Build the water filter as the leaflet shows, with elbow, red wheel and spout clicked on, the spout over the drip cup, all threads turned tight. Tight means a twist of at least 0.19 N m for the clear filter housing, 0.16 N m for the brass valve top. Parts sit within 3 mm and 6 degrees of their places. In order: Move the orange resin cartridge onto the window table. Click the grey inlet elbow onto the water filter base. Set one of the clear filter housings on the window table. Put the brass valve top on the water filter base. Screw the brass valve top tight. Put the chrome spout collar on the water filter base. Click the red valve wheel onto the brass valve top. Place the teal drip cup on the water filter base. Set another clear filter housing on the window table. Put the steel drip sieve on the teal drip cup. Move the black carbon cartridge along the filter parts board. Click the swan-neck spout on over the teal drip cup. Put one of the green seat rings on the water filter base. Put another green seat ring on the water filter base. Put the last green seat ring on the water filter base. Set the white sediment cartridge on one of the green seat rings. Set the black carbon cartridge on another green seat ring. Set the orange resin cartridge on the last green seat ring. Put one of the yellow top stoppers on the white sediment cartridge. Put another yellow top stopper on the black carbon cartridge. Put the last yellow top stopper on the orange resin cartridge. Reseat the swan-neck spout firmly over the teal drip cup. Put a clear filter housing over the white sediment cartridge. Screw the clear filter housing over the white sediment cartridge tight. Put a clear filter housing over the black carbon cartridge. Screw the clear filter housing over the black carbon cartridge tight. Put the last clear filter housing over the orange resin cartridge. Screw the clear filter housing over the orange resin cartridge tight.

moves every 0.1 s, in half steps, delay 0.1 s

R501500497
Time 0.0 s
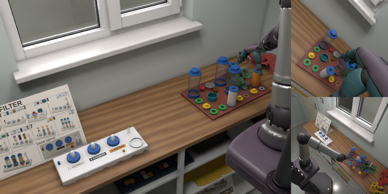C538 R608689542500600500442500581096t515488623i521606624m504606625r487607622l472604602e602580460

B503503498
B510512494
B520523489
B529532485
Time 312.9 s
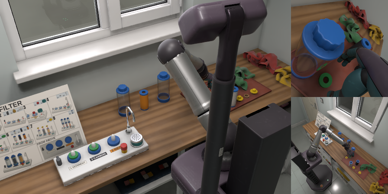C538 R568745579500600500572501569067t515507624i524590625m506587625r490540566l479539559e517640495

Rt500503500i500495500m500497500
Rt500504500i500499500
Rt500501500i500497500
Rt500503500i500498500m500498500
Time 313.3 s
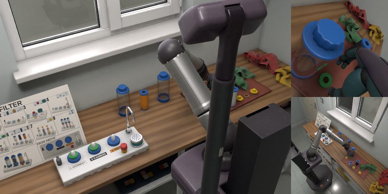C538 R568745579500600500572501569052t515514624i524581625m506581625r490540566l479539559e517640495

Rt500499500i500499500m501500500
Rm500501500
Rm500501500
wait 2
R502492499
R503484501500502500500
hold
R502494503502502499500
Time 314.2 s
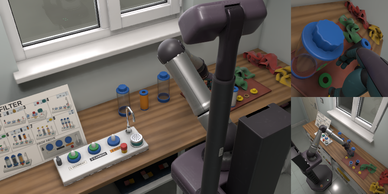C538 R569744579500600500572501569052t515513624i524580625m506581625r490540566l479539559e517640495

R501506502
R502512499
R502510499
hold
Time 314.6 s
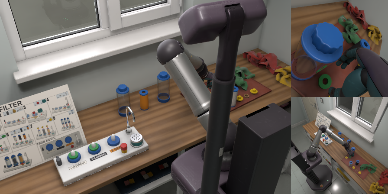C538 R569745579500600500573500569052t515513624i524580625m506581625r490540566l479539559e517641495

hold
hold
R501512497
R498526497
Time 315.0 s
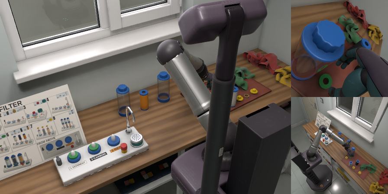C538 R569745579500600500573500568052t515513624i524580625m506581625r490540566l479539559e517641496

R500544496
R501554497
R501556497
R502552499
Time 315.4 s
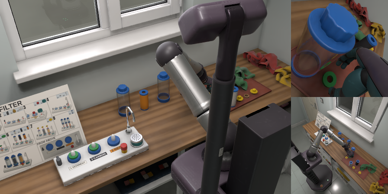C538 R568753579500600500573500568052t515513624i524580625m506581625r490540566l479539559e516645498

R502542499
R502532499
hold
hold
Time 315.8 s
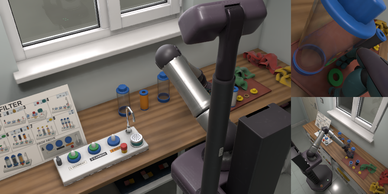C538 R568760579500600500573500569052t515513624i524580625m506581625r490540566l479539559e515649502

R501502497
R501500497
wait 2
Rt500505500i500495500m500495500
hold
Rt500505500i500495500m500495500
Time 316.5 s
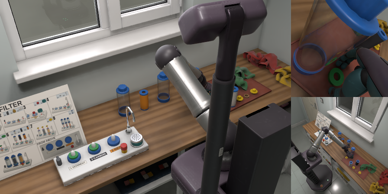C538 R568761579500600500573500568051t515514624i524579625m506580625r490540566l479539559e515650502

Rt500504500i500495500m500495500
Rt500504500i500495500m500495500
Rt500504500i500495500m500495500
Rt500504500i500495500m500495500
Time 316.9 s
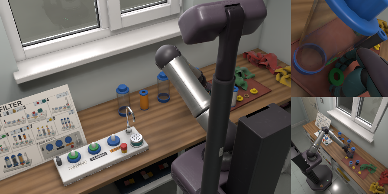C538 R568761579500600500573500568039t515519624i524572625m506573625r490540566l479539559e515650502

Rt499500500i500495500m500498500
Rt500504499i500499499
Rt500509499i500498499m500498499r500501498l500500499
Rt501514498i499497499m500496499r500500497l501500497
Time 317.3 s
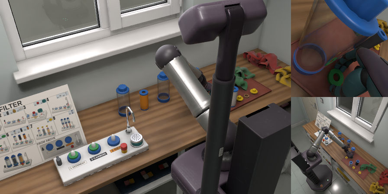C538 R568761579500600500573500568036t515519624i524569625m506570625r490540566l479539559e515650502

Ri499495499m500495498
Rt501512498i499493499m500493498r500500497
Ri499492499r500500497l500500498
Rl500500498
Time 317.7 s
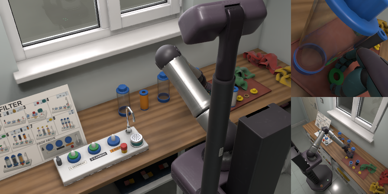C538 R568761579500600500573500568034t515521625i524570625m506570625r491540563l479539556e515650502

Rr500500497l500500498
Rl500501498
Rr499500497l500501498
R502496499
R499480498r500501498l500501498
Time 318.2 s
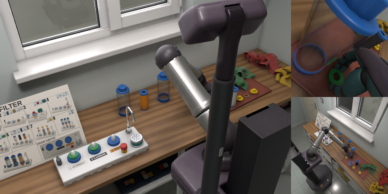C538 R568761579500600500573500568033t515521625i524569626m506570625r490540558l479540553e515650502

R498458497
R494428494500498500500
R491402491r499501499l500501499
R484384488500496500500
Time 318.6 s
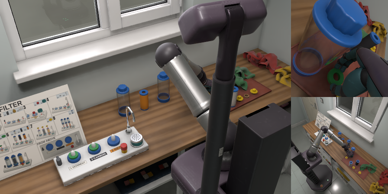C538 R568753579500600500573500569033t515521625i524569626m506570625r490541557l478541551e515646499

R477376483500494500500
R466378476498490501500t502512497r500502499
R455388468498488501500
R439408456498484501500
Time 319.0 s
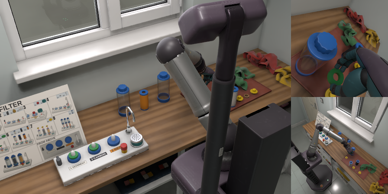C538 R563732576500600500570500572034t515521624i524569626m506570625r490542556l478542551e516634487

R421432445500478500500
R405452436500474500500
R396464430500472500500
R393470427500472500500
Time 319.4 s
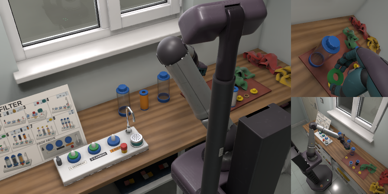C538 R549720566500600500560500580034t516521624i524569626m506570625r490543556l478542551e516625470

R392474425500472500500
R392474425498472501500
R392474425498472501500
R392474425498472501500
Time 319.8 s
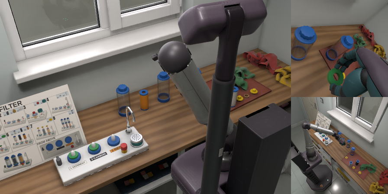C538 R530716554500600501545500589034t516521624i524569626m506570625r490543556l478542551e517621452

R392474425500470500500
R391474428500470500500
R393474427498472501500
R393474427498472501500
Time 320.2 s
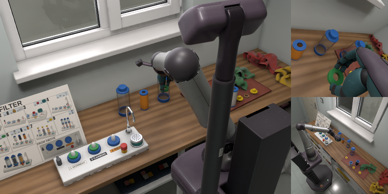C538 R511711541500600501529499596034t516521624i524569626m506570625r490543556l478542551e521618438

R392474425498472501500
R392474425500470500500
R393476427500470500500t500513498m500495498
R390480426498470501500
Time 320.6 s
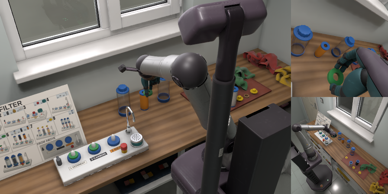C538 R490706526500600500510500599034t516521624i524569626m506570625r490543556l478542551e526617427

R390484426498470501500
R390492426498472501500
R393500427500472500500
R399518430500474500500
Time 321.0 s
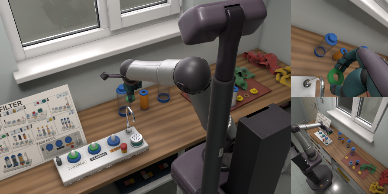C538 R473705515500600500495500600034t515521624i524569626m506570625r490543556l478542551e527617424

R409538436500476500500
R426568450498480501500
R442592462499484503500
R462608473499488503500
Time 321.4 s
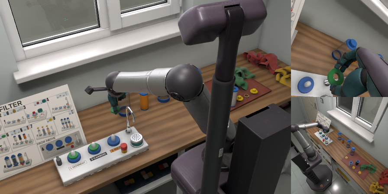C538 R457712505501600500482500598034t515521624i524569626m506570625r490543556l478542551e521621421

R479612482
R492602493
R499588498500498500500
R502566499
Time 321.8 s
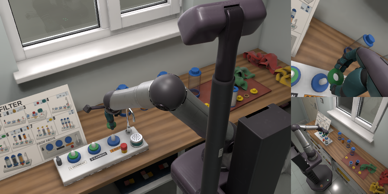C538 R453731502500600500478500597034t515521624i524569626m506570625r490543556l478542551e510628420

R503548498
R503526498
hold
R503502501
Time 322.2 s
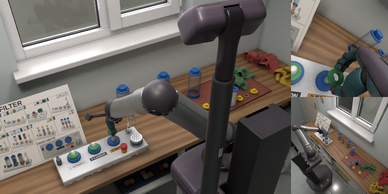C538 R453739502500600500477500597034t515521624i524569626m506570625r490543556l478542551e504633420

hold
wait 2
Rt502512498m500495499
hold
R503496501
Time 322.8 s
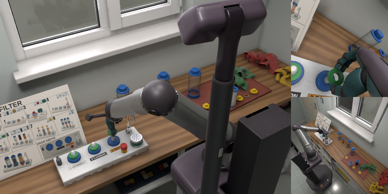C538 R453739502500600500477500597034t515521624i524569626m506570625r490543556l478542551e504633420

hold
hold
hold
R502510499
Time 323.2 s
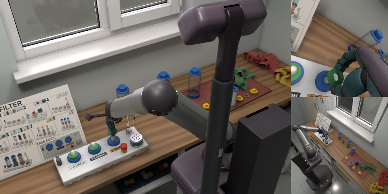C538 R453739502500600500477500597034t516521624i524569626m506570625r490543556l478542551e504633420

R502522499
R502532499
R502534499
R502536499
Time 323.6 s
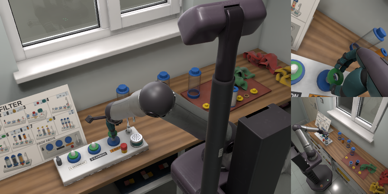C538 R453744502500600500477500597034t516521624i524569626m506570625r490543556l478542551e501635420

R504536500
R504532500
R504526500
R502516499
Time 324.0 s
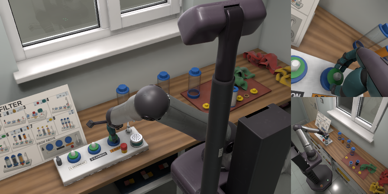C538 R453749502500600500477500597034t516521624i524569626m506570625r490543556l478542551e499638421

hold
hold
R502500499
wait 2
Rt501506499i500496499m500497499
R502498499t500499500i500499500m500499500
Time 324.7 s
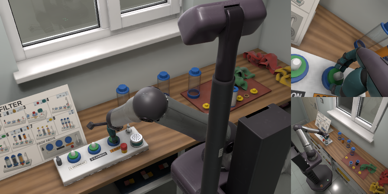C538 R453751502500600500477500597034t516521624i524569626m506570625r490543556l478542551e497639421

Rt500498500i500502500m500502500
Rt500496500i500505500m500505500
Rt500493500i500511500m500510500r500499502l500499501
Rt500494500r500496503l501497503
